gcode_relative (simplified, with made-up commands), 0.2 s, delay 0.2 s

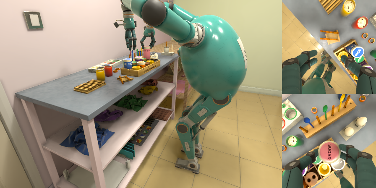R 442 -5 991, 29 -21 -93, -55 -84 2, 48, tips 0 -33 145, 12 33 147, -12 32 147. L 370 359 1043, 0 0 -100, 75 -66 0, 61, tips 0 40 145, 12 -38 147, -12 -38 147. Base. Camera -127 1150 1167, 44 -80 -41, -88 -47 -3

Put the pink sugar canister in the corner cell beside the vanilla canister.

T1 G91 G1 X0.7 Y0.8 Z-3.5 A-0.2 B0.3 C0.0 S33.3
T2 G91 G1 X0.0 Y0.0 Z0.0 A0.0 B0.0 C0.0 S60.9
